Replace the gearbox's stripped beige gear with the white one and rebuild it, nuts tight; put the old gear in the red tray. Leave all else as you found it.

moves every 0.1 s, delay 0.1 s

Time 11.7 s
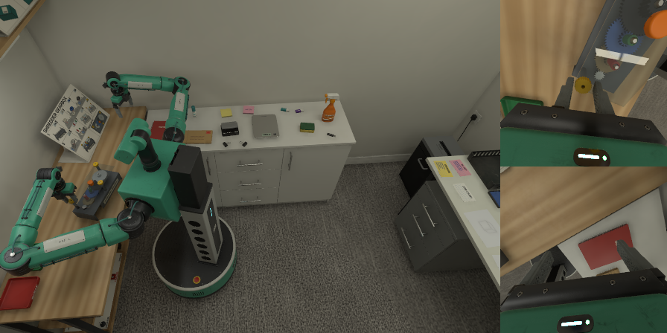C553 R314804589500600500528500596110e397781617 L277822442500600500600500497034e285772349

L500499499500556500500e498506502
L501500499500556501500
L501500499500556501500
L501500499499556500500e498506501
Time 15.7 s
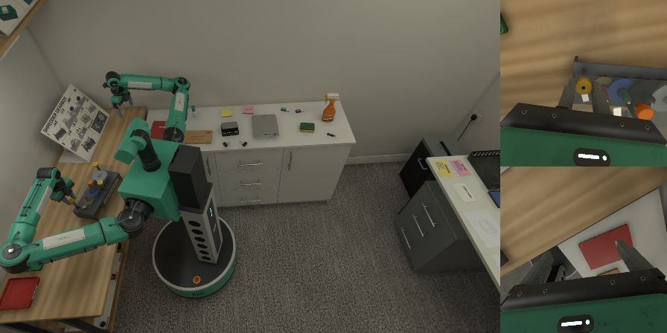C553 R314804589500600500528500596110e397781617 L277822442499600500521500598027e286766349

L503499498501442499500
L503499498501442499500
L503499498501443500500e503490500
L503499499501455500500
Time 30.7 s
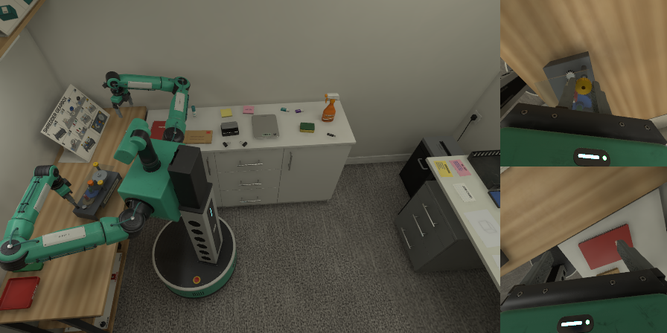C553 R314804589500600500528500596110e397781617 L277816442500600500421500561027e289758349

L497487476500549500500e508509481
L497496471500551500500e509515478
L497503469499552500500e510518476
L498507470499552500500e510520477
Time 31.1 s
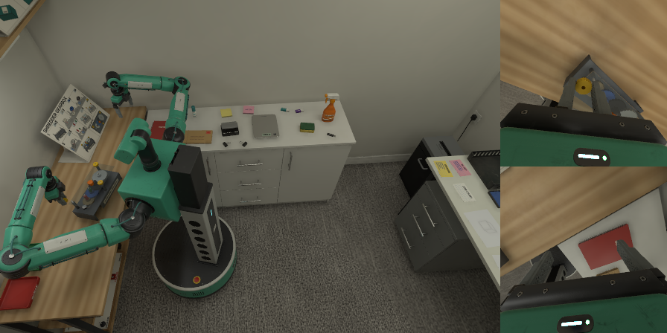C553 R314804589500600500528500596110e397781617 L276810433500600501473499596027e293761341

L498513473499552500500e509520480
L498519476499551500500e508521482
L499524483499551500500e505520487
L499527489500552501500e503520491
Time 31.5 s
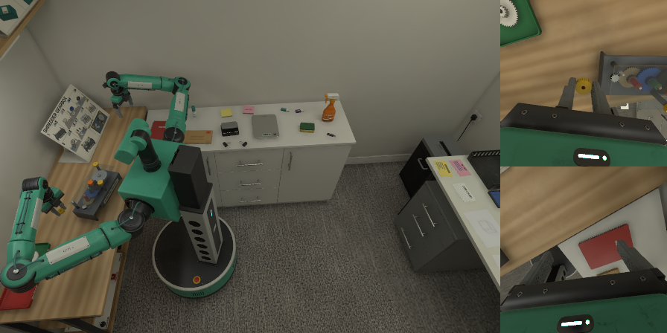C553 R314803589500600500528500596110e397781617 L275815422500600500545500589027e297770332

L500529495500552501500e500517496
L501530498499551500500e498515498
L501530499499551500500e497516500
L500530499500549500500e498517499
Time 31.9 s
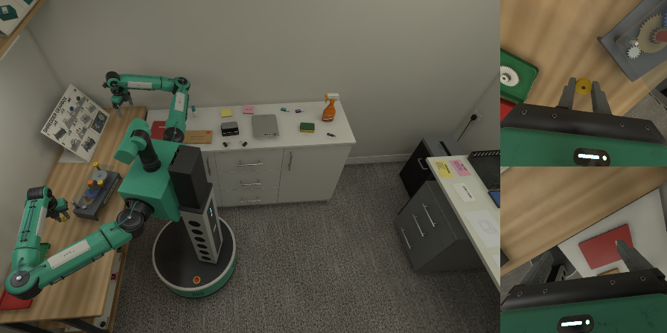C553 R314804589500600500528500596110e397781617 L274827419500600500594500535027e297777329

L500534499500537500500e498517499
L501538499500522501500e498515500
L501537500500510501500
L501531500
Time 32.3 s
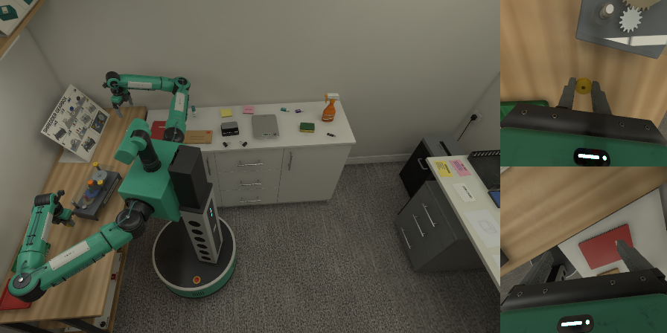C553 R314804589500600500528500596110e397782617 L274842419500600500598500482027e297784329

L501523500
L501515499
L501507499
hold
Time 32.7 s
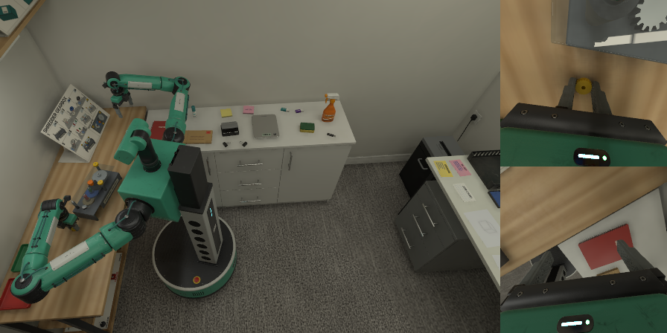C553 R314804589500600500528500596110e397781617 L274853419500600500598500479027e296788330

hold
hold
L501502499500500499510
L501502499500500500509
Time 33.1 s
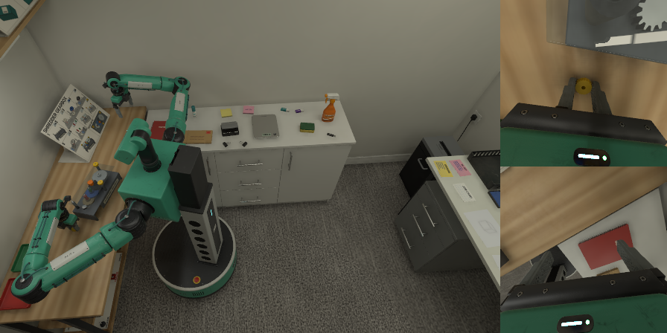C553 R314804589500600500528500596110e397781617 L274853419500600500598500479028e296788329

hold
hold
L500492500
L500481500
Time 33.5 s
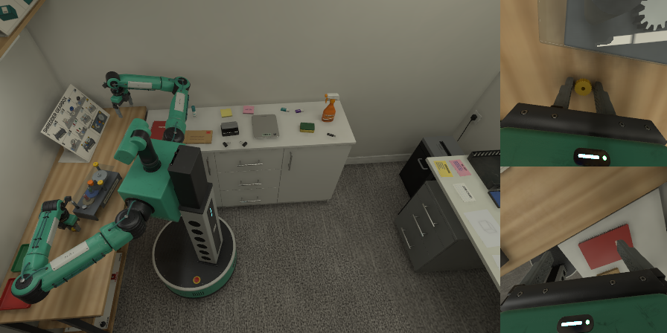C553 R314804589500600500528500596110e397781617 L274853419500600500598500479036e296789329

L501468499501501500500
L502456499500502499500
L501448499500513500500e501479502
L501447500500531500500e501477502
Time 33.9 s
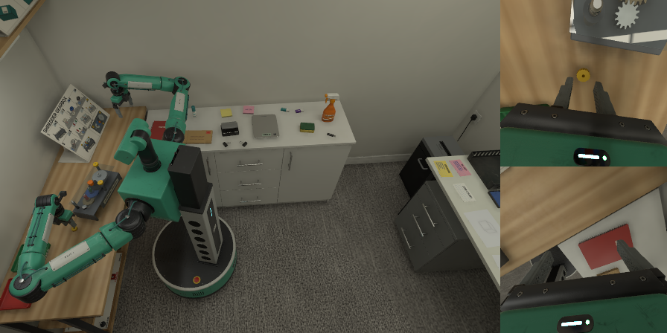C553 R314803589500600500528500596110e397781617 L274839419500600500597500476036e297784329

L503449502500544500500
L506450507499549500500
L511457517499550500500
L518469529500549500500e483485526
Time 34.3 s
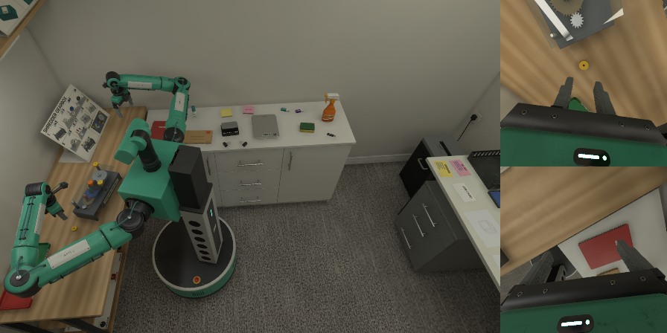C553 R314803589500600500528500596110e397781617 L276817421500600500564500424036e296776331

L524482538500549500500e478489533
L527492542500549500500e476492539
L528498544500549500500
L528500544500549500500
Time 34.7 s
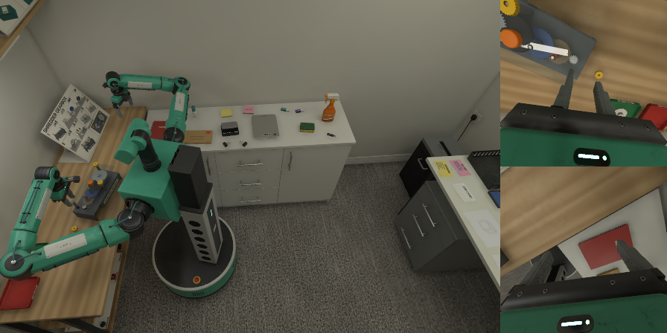C553 R314804589500600500528500596110e397781617 L285811437500600500498500400036e288771344

L527500543500549500500
L527500543500549500500e480500550
L527499543500549500500e483499552
L528500542500548500500e485503552
